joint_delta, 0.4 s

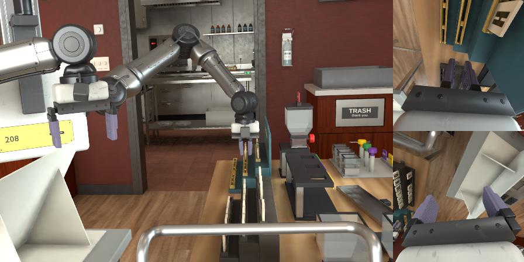R joints 103 6 -84 72 -80 101 -112, 552 46 358, 0 0 -100, 0 -100 0, 94. L joints 29 124 -75 108 114 -46 -56, 172 675 155, 0 0 -100, 57 82 0, 18. Torso joints 280. Base. Camera 1329 -110 508, -87 45 -19, 46 88 -5

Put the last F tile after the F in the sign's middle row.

R499501500501500499501500 L414437693533433439684500 B500500500
